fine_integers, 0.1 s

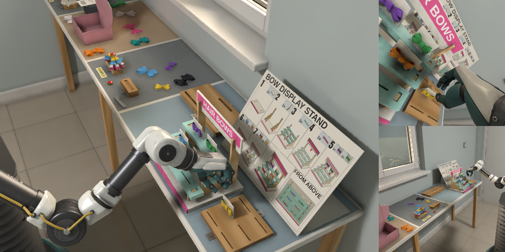R 618 -495 880, 15 -33 -93, 97 -13 20, 13, tips 15 33 124, 24 60 125, 6 61 125, -10 40 66, -21 39 60. Base. Camera 111 -1070 1735, 44 62 -64, 82 -58 0
61800,-49484,88037,21228,17997,-1385,1293,1470,3267,12418,2377,6040,12518,635,6081,12482,-999,4001,6607,-2150,3871,5966,0,0,0

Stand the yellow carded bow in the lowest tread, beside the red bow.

63027,-51497,86307,21167,17999,-1502,1308,1476,3254,12420,2380,6073,12523,637,6162,12484,-1006,4019,6533,-2124,3867,5973,1,10,0
